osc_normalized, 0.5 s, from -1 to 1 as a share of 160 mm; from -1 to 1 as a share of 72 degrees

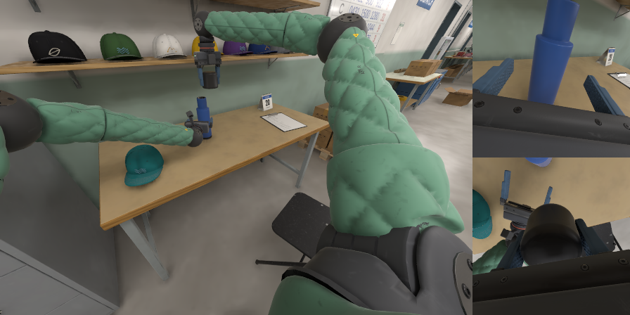R 874 -432 356, 0 0 -100, -5 -100 0, 72. L 936 -386 158, 82 -57 0, -57 -82 0, 110. Camera 135 -57 508, 66 -47 -59, -58 -81 0

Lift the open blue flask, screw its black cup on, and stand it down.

[0.006, 0.029, 0.012, 0.000, 0.000, 0.151, -0.14, 0.053, -0.027, 0.003, 0.000, 0.000, 0.000, -1.00]
